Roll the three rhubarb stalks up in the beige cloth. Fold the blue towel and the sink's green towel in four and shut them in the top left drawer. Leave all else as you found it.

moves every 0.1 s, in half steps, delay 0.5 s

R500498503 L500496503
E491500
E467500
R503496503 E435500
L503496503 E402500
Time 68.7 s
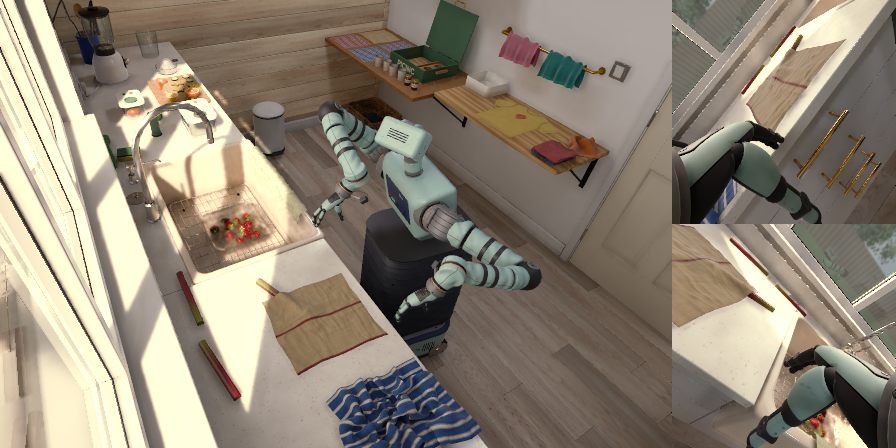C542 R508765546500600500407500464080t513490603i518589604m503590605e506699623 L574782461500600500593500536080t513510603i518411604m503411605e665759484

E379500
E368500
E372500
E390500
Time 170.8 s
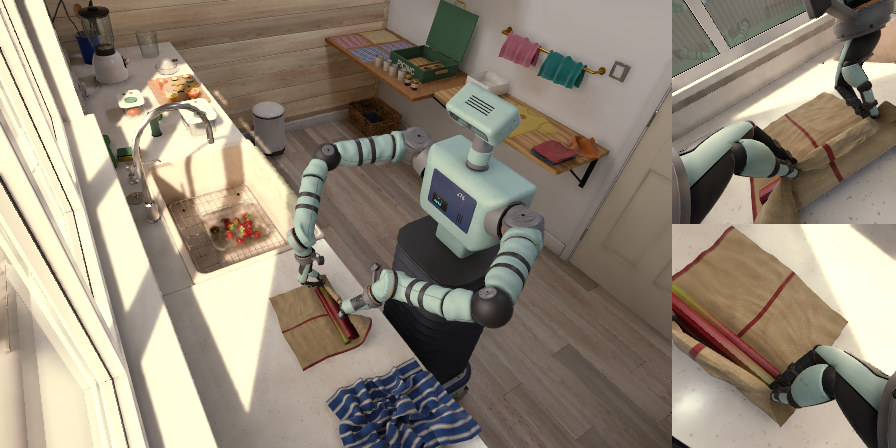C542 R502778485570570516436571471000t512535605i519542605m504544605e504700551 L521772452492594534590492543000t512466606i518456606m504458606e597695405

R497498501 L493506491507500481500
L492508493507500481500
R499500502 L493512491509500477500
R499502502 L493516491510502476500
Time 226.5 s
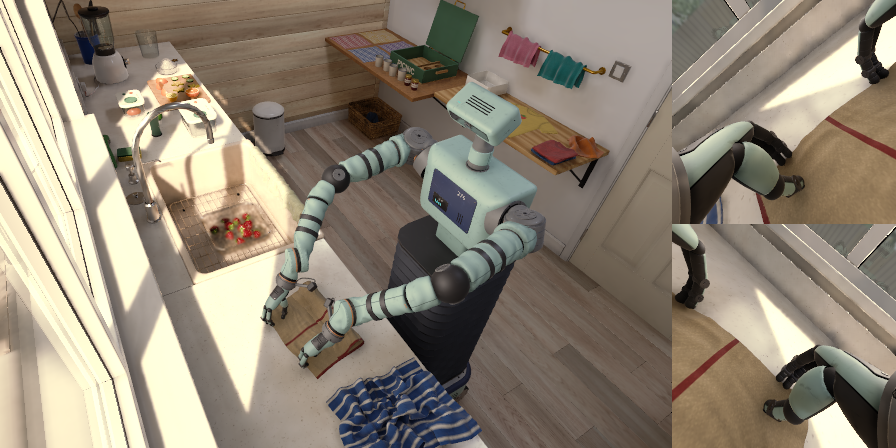C542 R470786454508599488421500439022t513522604i517557605m503556604e511708534 L496785422491599510577501564021t513478605i518444605m503445605e578699421

Rt499505500i500496500m500497501 Lt500495500i500505500m500503501
Ri500495500m500497501 Lt500495500i500506500m500503501
Rt499505500i500495500m500497501 Lt500494500i500506500m500504501
Rt500506500i500495500m500497501 Lt500494500i500506500m500504501
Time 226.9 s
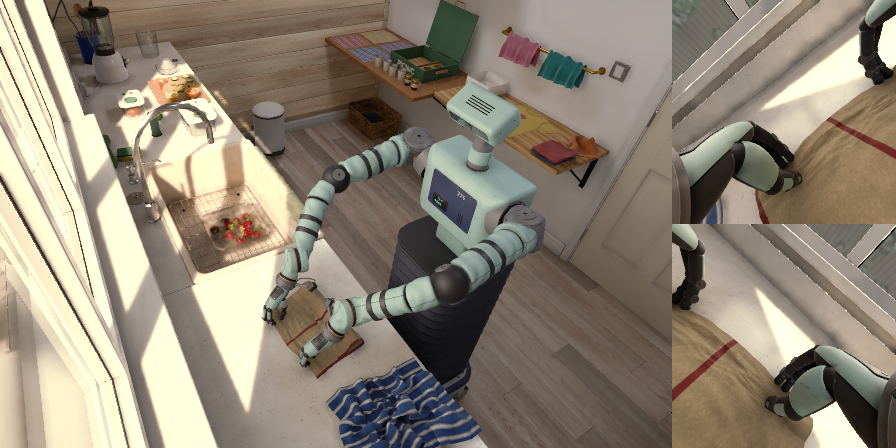C542 R470786454509599488421500439014t513525605i517552605m504552604e511708534 L496786422491599510577501564011t513473605i518449605m504450604e578699421

Rt500506500i500495500m500497501 Lt500494500i500507499m500504501
Rt500507500i500495500m500497501 Lt500493499i500506498m500504500
Rt499508499i500495499m500496501 Lt500495499m500505500
Rt499509499i500494499m500496501 Li499504499m500501500
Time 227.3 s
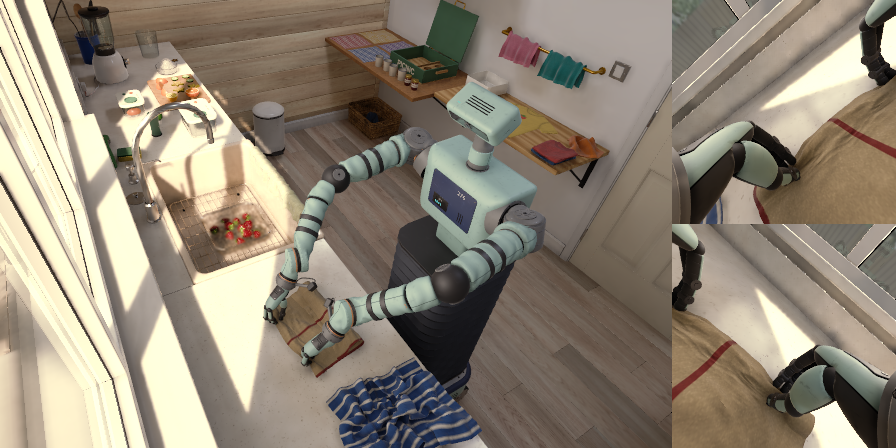C542 R470785454509599488421500439006t513529605i517547605m504547604e511708534 L496785422491599510577501564001t513468605i518455606m504454604e578699421

Rt499504498m500496500 Lt501486496i499508497m500502499
Rt500507498i500497499m499500500 Lt502478492i498513495m500504497
Rt501517495i499491497m500496499 Lt502474489i498516492m500506496
Rt502526491i498487494m500494497
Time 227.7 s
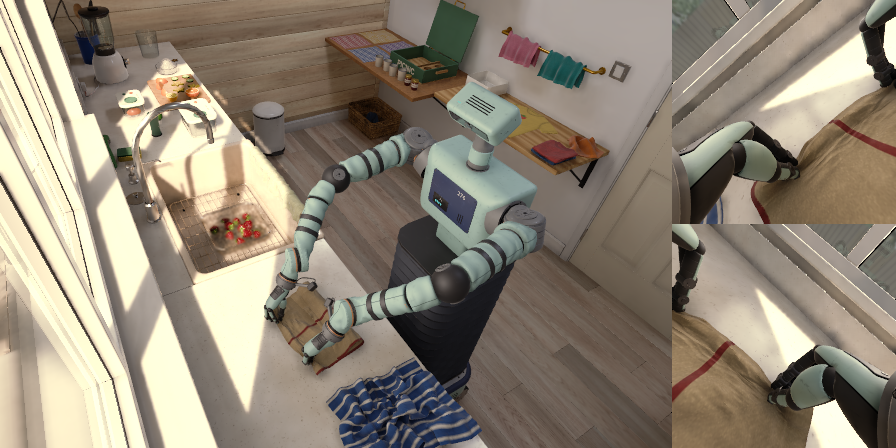C542 R470785454509599488421500439000t513532606i518544606m504543605e511708534 L496785422491599510577501564000t513467606i518458605m504458605e578699421

Rt502530489i498484493m501493497
Rm501493496 L503502499
Lm502506497
hold
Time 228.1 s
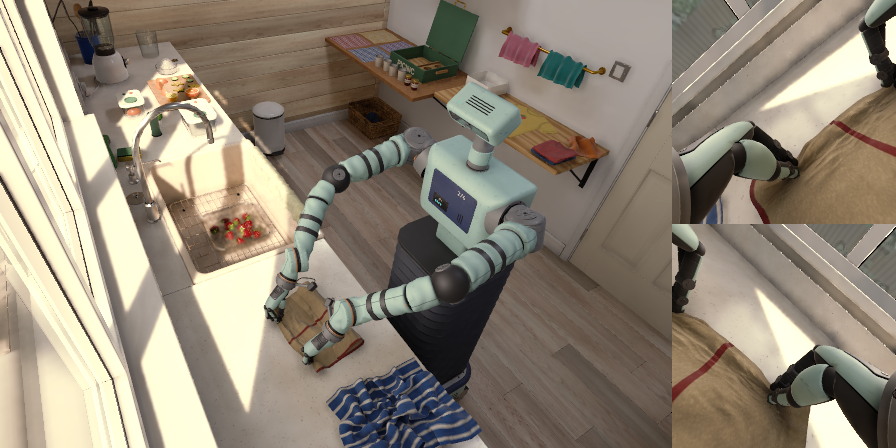C542 R470785454509599488421500439000t513532606i518542605m503541605e511708534 L496785422491599510577501564000t513466606i518459605m503459605e578699421

hold
hold
hold
hold
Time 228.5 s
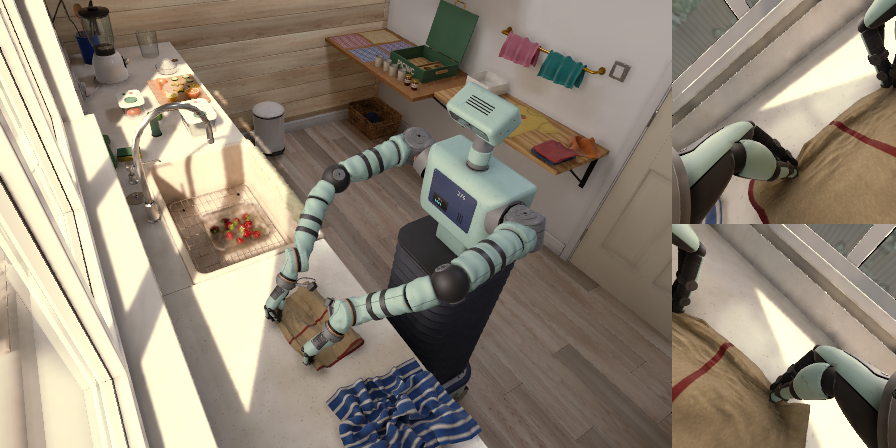C542 R470785454509599488421500439000t512534606i517541605m505540605e512708534 L496785422491599511577501564000t512465605i518458605m502459605e578699422

hold
R501504505502500501500
hold
hold
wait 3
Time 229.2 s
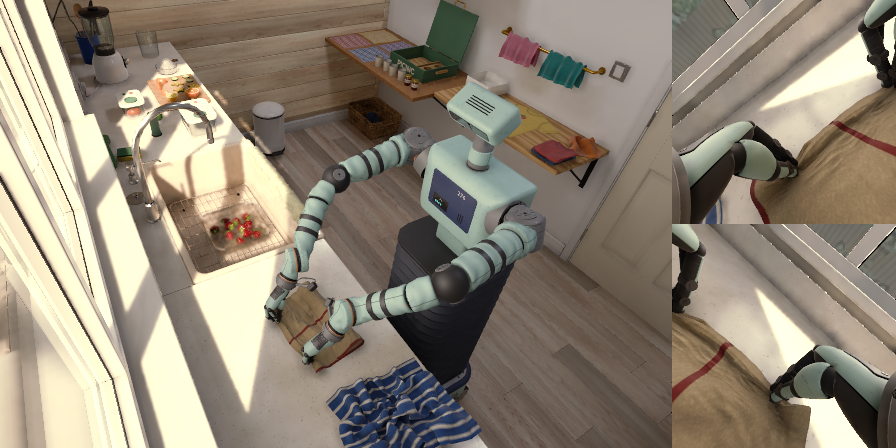C542 R470785454509599488421500439000t512534606i517541605m505540605e512708534 L496785422491599511577500564000t512465605i518458605m504459605e578699421

hold
hold
hold
hold
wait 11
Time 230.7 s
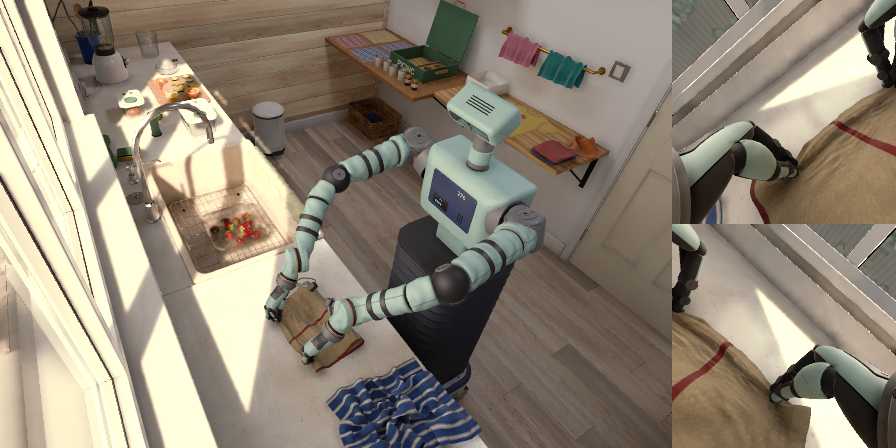C542 R470785454508599489421500439000t512534606i517541605m505540605e512708534 L496785422491599511577500564000t512465605i518458605m504459605e578699421

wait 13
R502498504500500500500 L503498499500502500500
R504494505499500502500 L503492499
R505488508 L503486499499502502500
R508482507499500502500t503528489 L503482502496504502500
R508480507498500503500 L505480503496504502500
R509478508497500505500t503525491i499487494m499493497 L507480504498502503500
R509478508497500505500t502523492i499488495m499494497 L507480504497502505500
R508480510497500505500t502520493i499490496m499495498e495480509 L509480505495502504500
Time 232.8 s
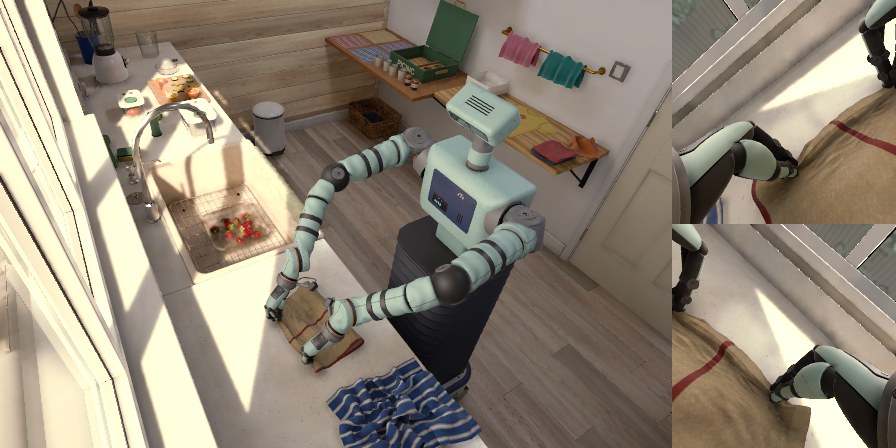C542 R470785454508599488421499439000t512534606i517540605m505540605e511706535 L496784422490599511578501563000t512465605i518458605m504458605e579698421

R510480511495500504500t502518494i500491496e494480510 L510478506495500504500
R512478512494500506500t503520493i500490495e492482516 L512478507496500507500
R512476514496500507500t503523492i499488495m500494497 L514478511495500509500
R514476515495500509500t503525490i498488494m500493496 L517478515493500508500
